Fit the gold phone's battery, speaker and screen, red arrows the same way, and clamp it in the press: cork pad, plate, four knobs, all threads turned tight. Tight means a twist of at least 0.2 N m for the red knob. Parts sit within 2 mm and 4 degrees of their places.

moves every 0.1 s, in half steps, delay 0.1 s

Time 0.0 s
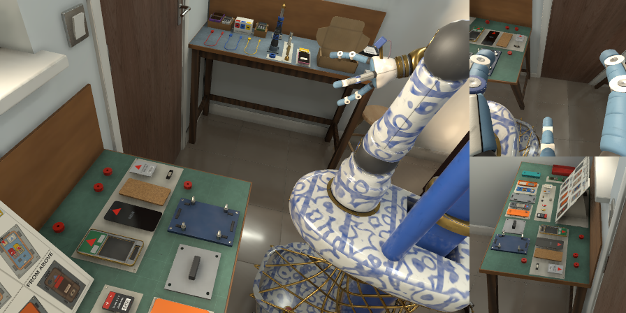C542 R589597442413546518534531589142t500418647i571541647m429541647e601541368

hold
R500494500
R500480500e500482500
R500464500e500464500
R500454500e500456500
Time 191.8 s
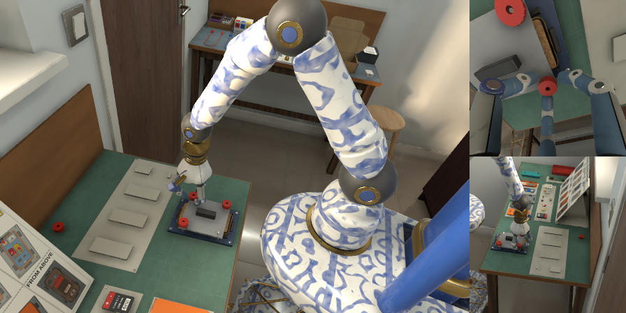C542 R494672391501600501446500584033t500475647i521512646m479512646e532541373

R502498500498396498500
R502500500500394498500
R500500500500394500500e515504538
R500500500500396500500
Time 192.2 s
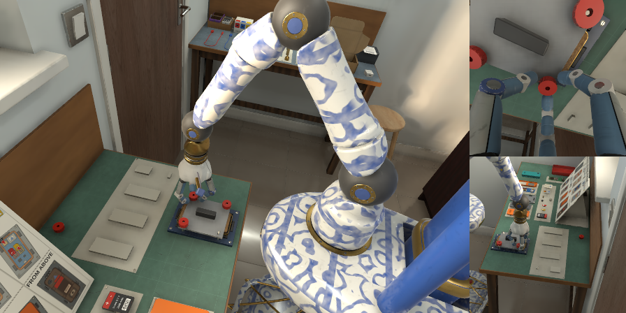C542 R494672391501600501402501519033t500475647i521512646m479512646e535541380

R500500500500396500500
R500500500500396500500
R502500500500396500500
R502500500498394500500
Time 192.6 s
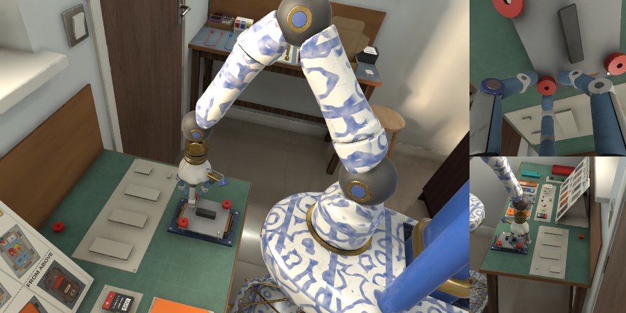C542 R494672391501600501418501443033t500475647i521512646m479512646e538542387

R500500500498394500500
R500500500500396500500
R500498500500396500500
R502500500500396500500
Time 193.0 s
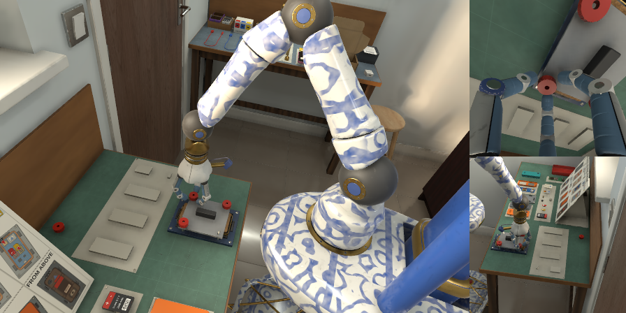C542 R494672391501600501493501400033t500475647i521512646m479512646e542545397

R502500502500396500500
R500500500500394500500
R500498500500394500500
R500500500500402500500
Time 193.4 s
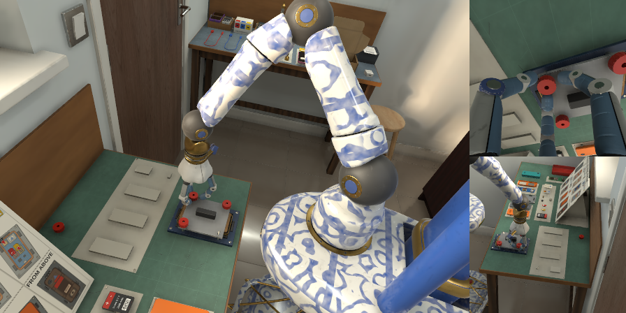C542 R494672391501600501567500426033t500475647i521512646m479512646e546549404

R500500500500440502500
R500500500500480502500
hold
hold
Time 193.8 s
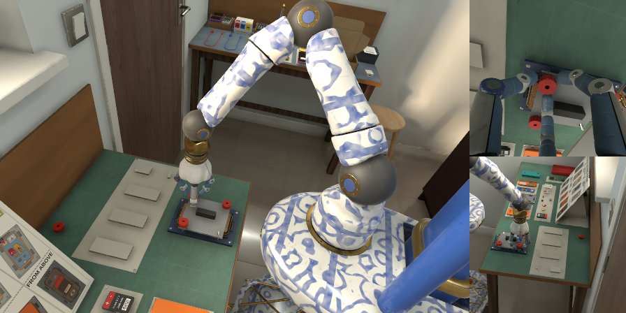C542 R494672392500600501589500455033t500475647i521512646m479512646e547550407

Rt500503500i498499500m502500500
R500500500500502500500t500505500i496498500m504498500
R500500500500506498500t500505500i496498500
R500498500498510498500t500505500i496498500m504498500
R500498500500520500500t500501500i496498500m504498500
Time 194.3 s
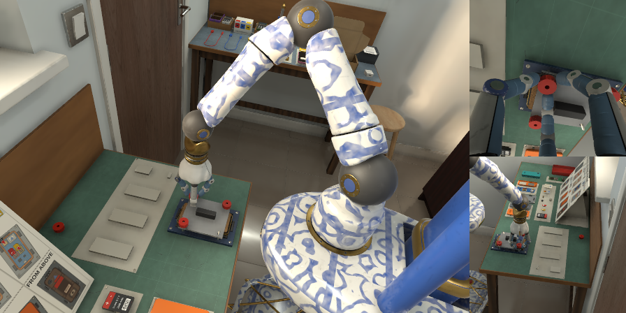C542 R494672392501600501588500453026t500479647i518510646m481511646e546550406

R500500500500536500500t500500499i496498500
R500500500500566500500i500500499m501499500
R500500500500592500500t500507498i494497497m504497498
R500500498500602500500t500511496i489494494m509493495
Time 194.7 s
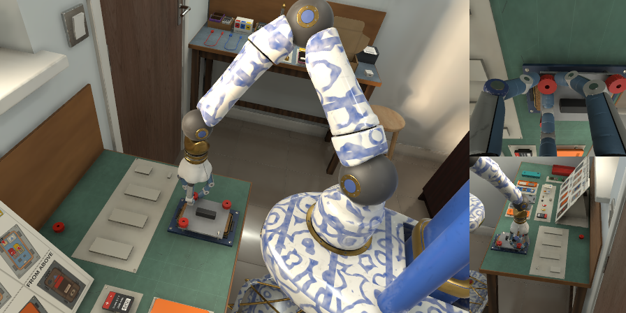C542 R494672392501600500564500423023t500479646i517509647m484510647e545547402

R500500500500604500500t500514494i485492492m514491491e487486472
R500500500500604500500m513491492
R500500500500604498500
R500498500500604498500t500512495
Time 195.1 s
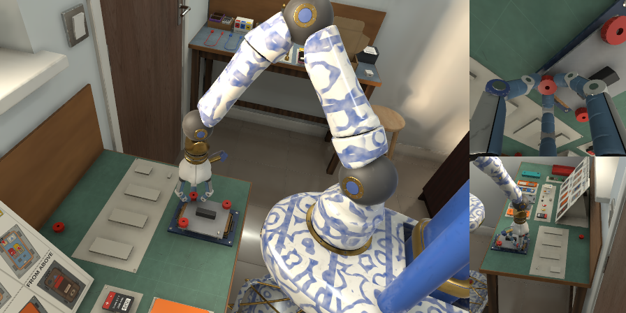C542 R494672391500600500490500400020t500482646i515509646m485509646e541544395

R500500500500604500500
R500500500502604500500
R500500500502604500500
R500500498500604500500
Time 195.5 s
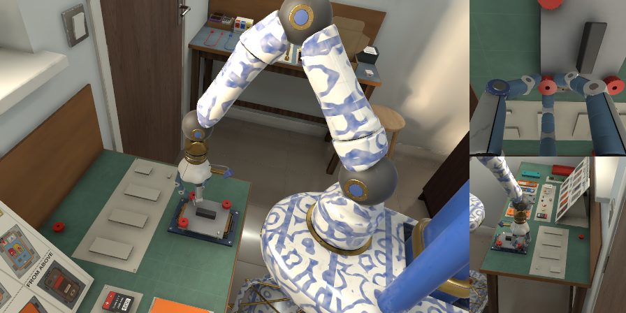C542 R494672391501600501422501437020t500482646i515509646m485509646e538542387

R500500500500604500500
R500500500500604500500
R500500500500604500500
R500500500500604500500
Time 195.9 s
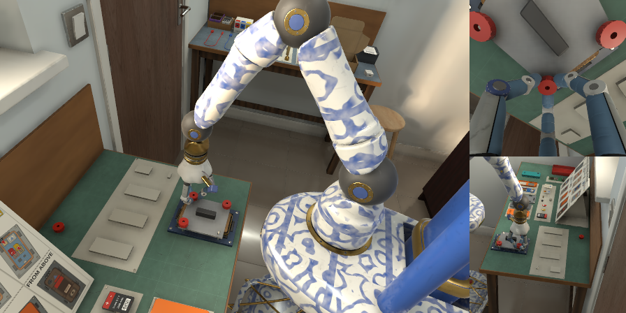C542 R494672391501600501400501501020t500482646i515509646m485509646e535541382

R500500500500604500500
R500500498500604500500
R500500498500604500500
R500500500502604500500
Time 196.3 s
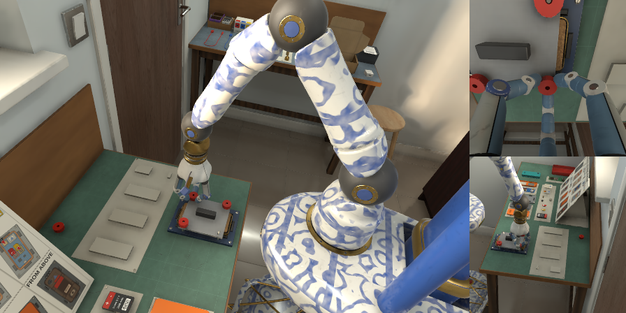C542 R494672391501600500438501579020t500482646i515509646m485509646e532541374

R500500500502604500500
R500500500502604502500
R500500500500604502500e490502475
R498500500500604500500
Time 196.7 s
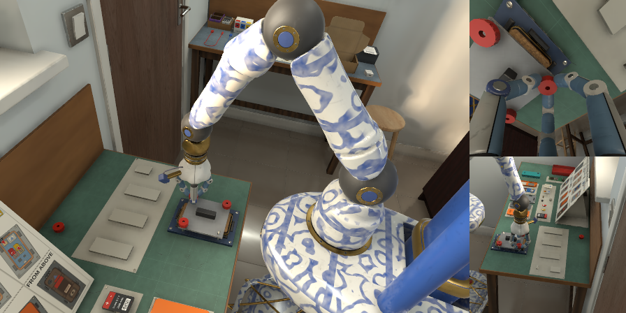C542 R494672391501600501503499600020t500482646i515509646m485509646e530541368

R498500500500604500500i487491493m513490492
R500500498502604502500
R500500500502604502500
R498500500500604500500
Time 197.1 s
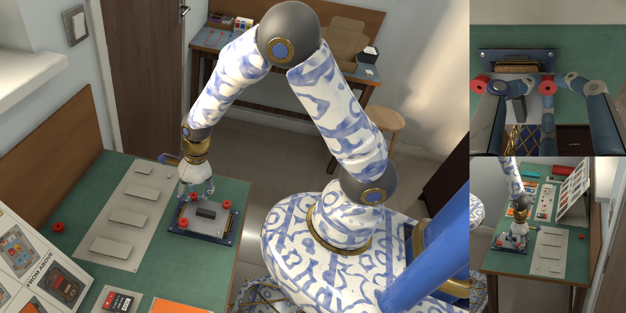C542 R494672391500600501580499561020t500482646i515509646m485509646e526542360

R498500500500604500500
R498500500502604500500
R498502500502596500500
R498500500500560502500
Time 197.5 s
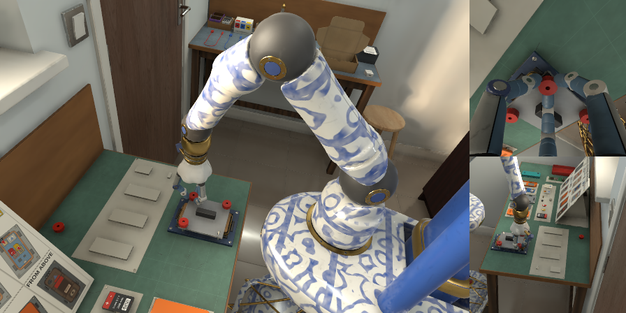C542 R494672391501600500600499496020t500482646i515509646m485510646e524544354

hold
R500500500500502500500
hold
Rt500508497i489493495m510491495
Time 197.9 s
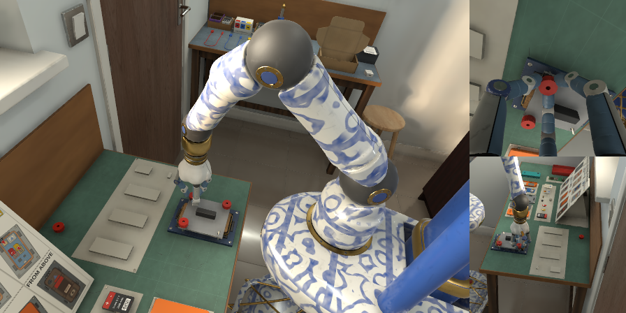C542 R494672391500600500595500469020t500483646i516509646m485510646e523545351

Rt500503499i496498498m503497498
R500502500500494500500t500499500i501500500m499500500
R500502500500484500500i501501500m499501500
R502500500500470498500t500498500i502501500m499501500
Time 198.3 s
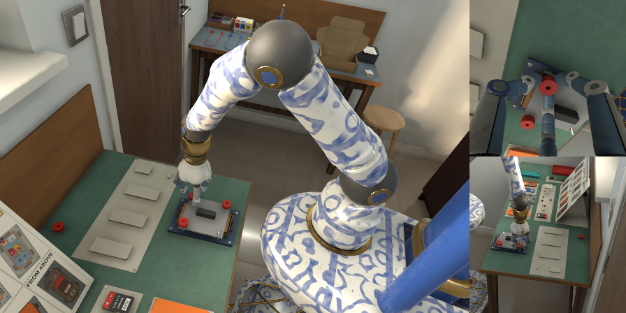C542 R494673391500600501596500474023t500481646i517511647m483511646e523545352

R502500502500440498500t500498500m498501500
R500500500500410500500t500496500i503501500m496502500e515488538
R500500500500396500500t500496500i503501500m497502500
R502498500500394498500m498501500
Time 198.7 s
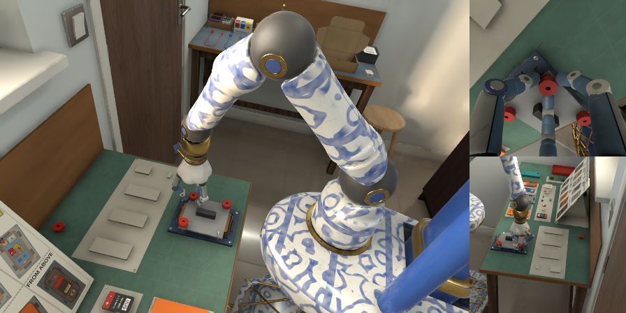C542 R494673391501600501595499533030t500477647i520512646m480512646e525543358

R500498500500394498500i502501500m499500500
R500500502498396500500t500499500m499500500
R500500500498396500500
R500498500500396500500
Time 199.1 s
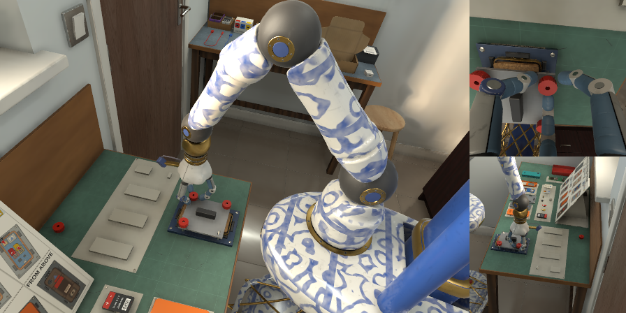C542 R494673391501600501543499591033t500475647i521512646m479513646e528541365

R500500500500394498500
R500500500500394498500
R500500500498396500500
R502500500498396500500
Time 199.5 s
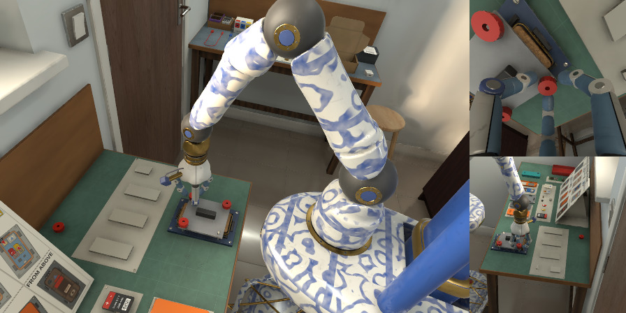C542 R494673391501600501474499596033t500475647i521512646m479513646e530541370

R502500500500396498500
R500498500500396498500
R500498500498396500500
R500500500498396500500
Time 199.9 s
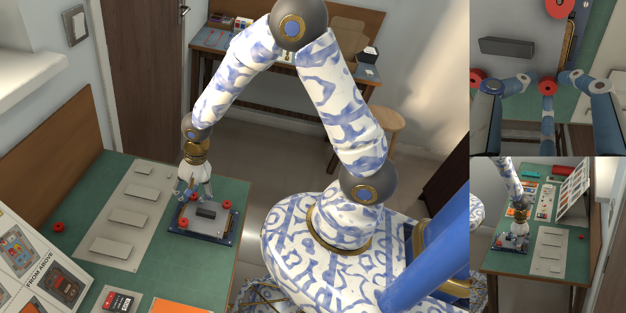C542 R494672391501600501408500540033t500475647i521512646m479513646e534541379

R500500500500394500500
R500500500500394500500
R500500500500396500500
R500500500500396500500
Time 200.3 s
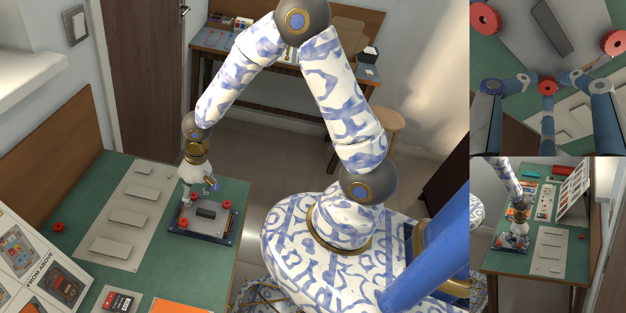C542 R494673391501600501404501471033t500475647i521512646m479513646e536541384

R500500498500396500500
R500500500500396500500
R500500500500394500500
R502500500500394500500
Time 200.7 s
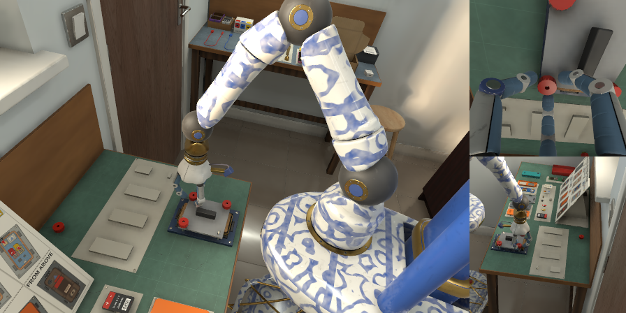C542 R494673391501600501454501411033t500475647i521512646m479513646e539543391

R500498500498396500500
R500498500500396500500
R500500500500394500500
R502500500500394500500e519522541
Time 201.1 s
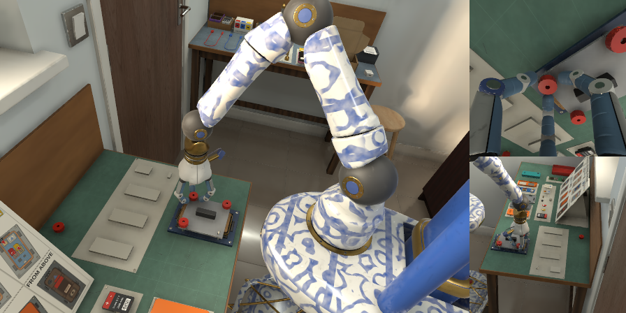C542 R494673391501600501541500409033t500475647i521512646m479513646e543547400

R500500502500396500500
R500500500500404500500
R500500498500438500500
hold
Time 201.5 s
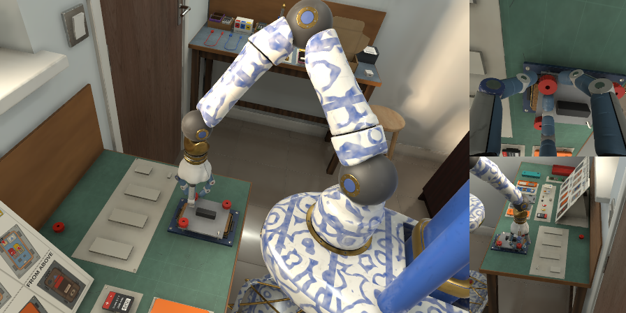C542 R494673392501600501587500450033t500475647i521512646m479513646e546550406

hold
hold
Rt500505500i496498500m503498500
hold
R500500500500504500500t500505500i496498500m503498500
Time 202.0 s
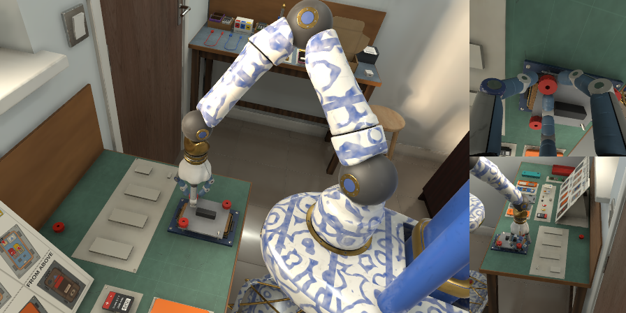C542 R494673392501600501589500454028t500479647i519511647m481512646e547551407

R502500500498510500500t500505500i496497500m503498500
R502498500498522500500t500501500i496497500m503498501
R500498500500536500500i500500499m503498501
R500500500500564500500t500500499i501501499m504497500
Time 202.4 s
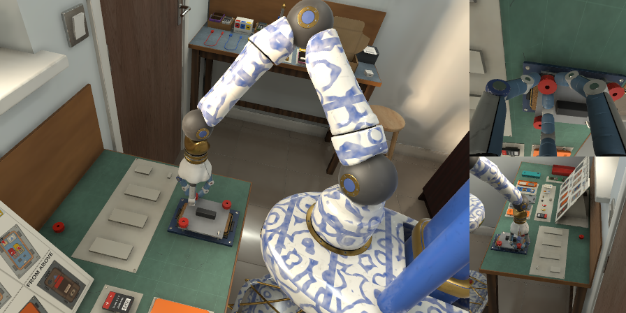C542 R494672392501600500580500440024t500479647i517509647m483510647e546550406

R500500500500590500500t500505498i495498498m503497498
R500500500500602498500t500510496i489494496m508495495
R500500500500604498500t500514494i484491493m513491492
R500500500502604500500t500514494i485491492m514491491
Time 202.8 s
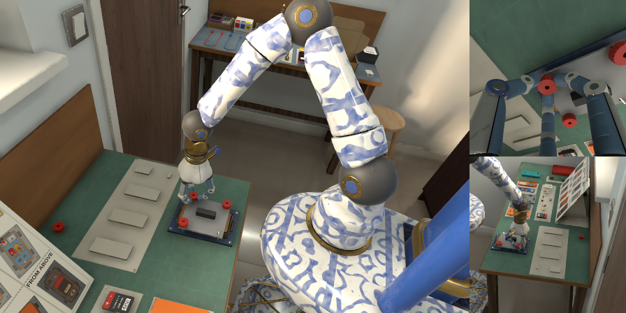C542 R494673391501600500529500404021t500481647i516509646m485509646e544547401

R500500500502604500500m514491492
R500500500500604500500
R500500500500604500500
R502500500500604500500
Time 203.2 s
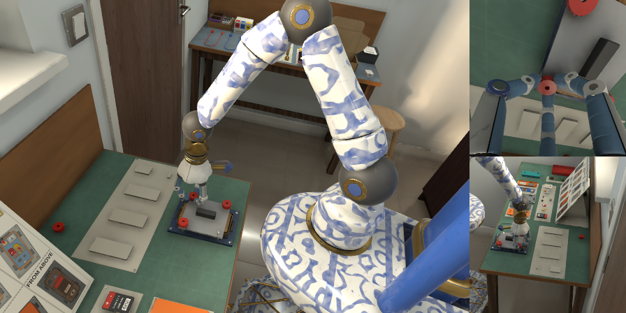C542 R494673391500600501444501417020t500482646i515509646m485509646e539543391

R502500500500604500500
R502500500500604498500
R500500500500604498500
R500500500500604500500e490496475
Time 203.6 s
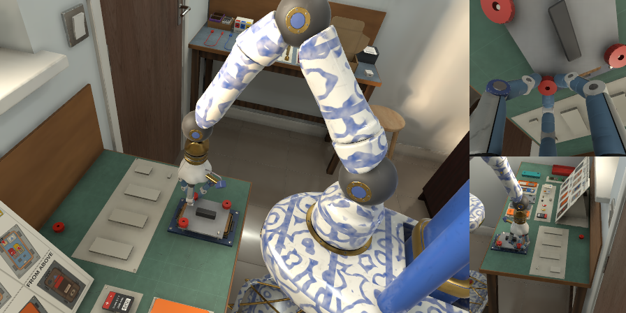C542 R494673391501600500402501482020t500482646i515509646m485510646e536541384

R502500500500604500500
R502500500500604500500
R500500500500604500500
R502500500500604500500t500512495i486490492m513490492
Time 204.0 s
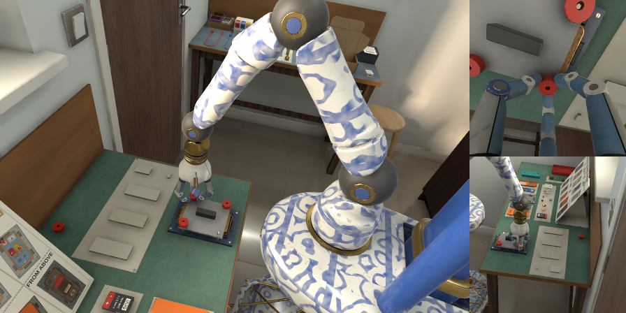C542 R494673391501600500413500549020t500482646i515509646m485510646e534541380

R502500500500602500500
R500500500502602500500
R500500500502604500500
R502500500500604500500
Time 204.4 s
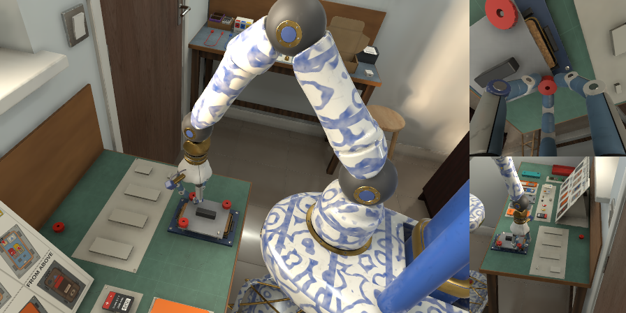C542 R494673391501600501482500598020t500482647i515509646m485509646e531541371

R502500500500604500500
R500500500500604500500
R500500500502604500500
R500500500502602500500
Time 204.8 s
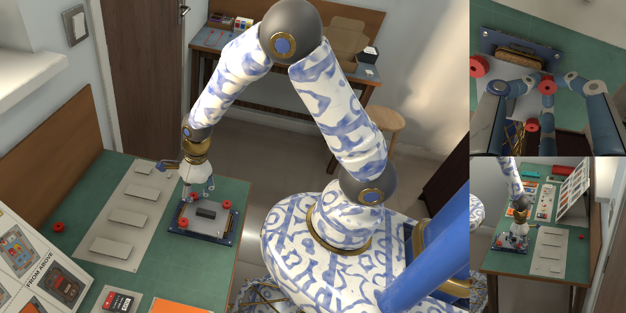C542 R494673391501600500558499582020t500481647i515509646m485509646e528542364

R500500500502602502500
R500500500500604502500
R500500500500604500500e487508472
R500502500500604500500
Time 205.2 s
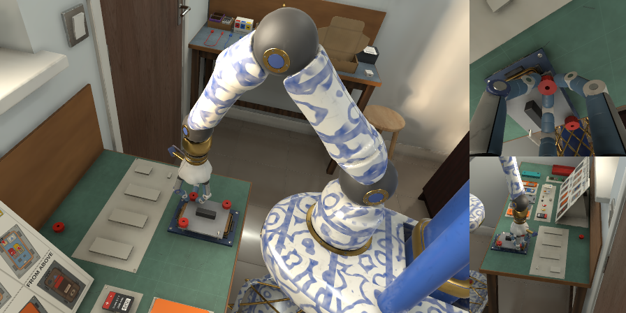C542 R494673391500600500596500527020t500481647i515509646m485509646e526543358

R500500500502596500500
R500500500502560500500
hold
R500500502500502500500t500510496i488491493m511491494
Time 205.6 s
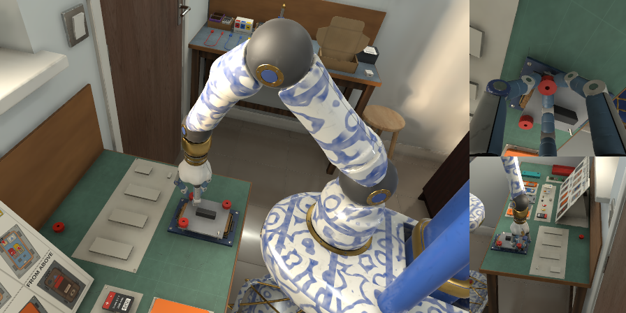C542 R494673391501600501596500471020t500482647i515509646m485509646e523545352

Rt500509496i489492494m509492495
Rt500506497i492494496m506494496
R500500502500498500500t500502499i497498499m503498499
R500500502500496500500t500499500i501500500m500501500
R500500500500486500500i501501500m500501500
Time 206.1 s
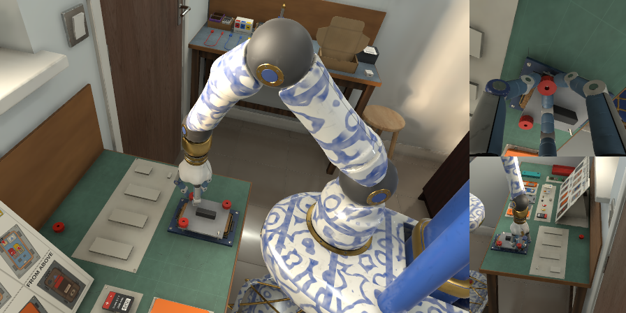C542 R494673391501600501596500472022t500480647i515510646m483510647e523545352

R500500500500472500500t500499500i502501500m499501500
R500500500500440500500t500498500i502501500
R502500500500410498500t500495500i505502500m496502500
R502500502500398498500i504502500
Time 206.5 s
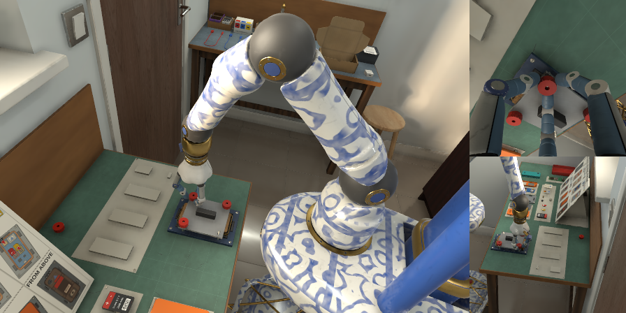C542 R494673391501600501599499515027t500478647i518511646m482511647e525543356

R500500500498394500500
R498500500498394500500
R500500500500394500500
R500498500500396498500
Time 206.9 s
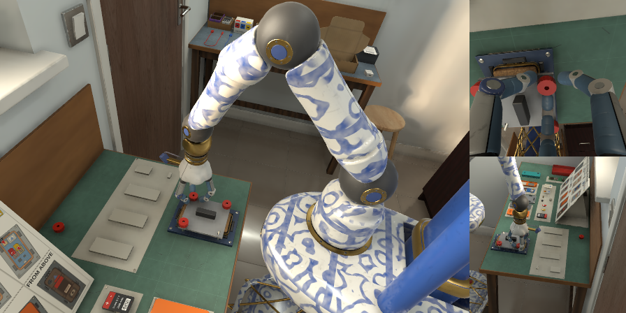C542 R494673391501600501566499575033t500475647i521512646m479512647e527542362

R500498500500396498500
R500500500500396500500
R500500500498396500500
R500500500498394500500
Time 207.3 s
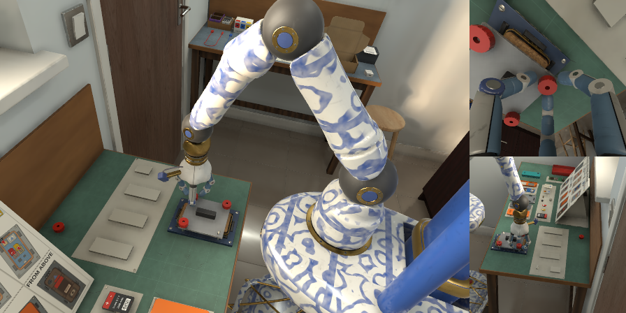C542 R494673391501600501482499598033t500475647i521512646m479512647e530541371

R500500500500394500500
R500500500500396500500
R500498500500396498500
R500498500500396498500
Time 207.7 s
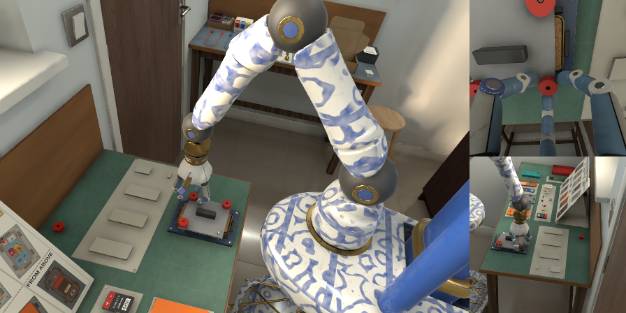C542 R494673391501600501417500556033t500475647i521512646m479512647e533541377

R500500500498396500500
R502500500498394500500
R502500500500394500500
R500500498500396500500
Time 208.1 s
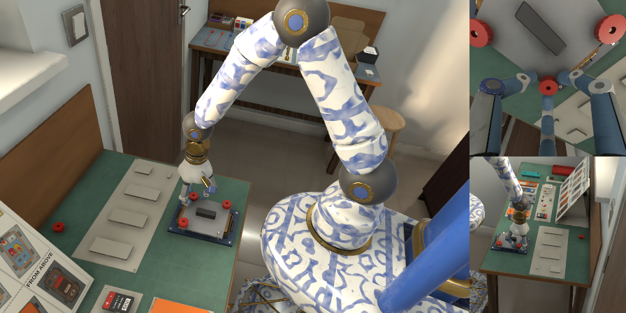C542 R494673392501600500401501489033t500475647i521512646m479512647e536541383

R500500498500396500500
R500500500500396500500
R500500500500396500500
R500500500500394500500i501500501e519514541
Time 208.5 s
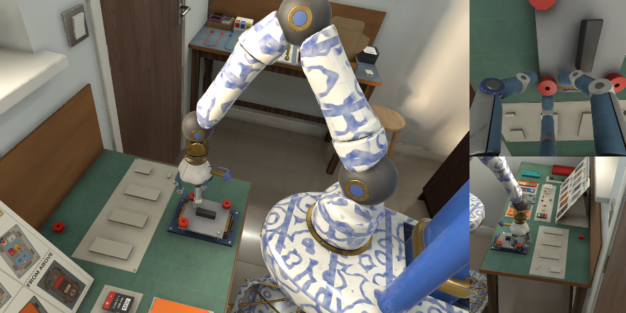C542 R494673391501600501438501421033t500475647i520513646m479512647e538542389

R500500500500394500500
R500498500500396500500
R500498500500396500500
R502500500498396500500
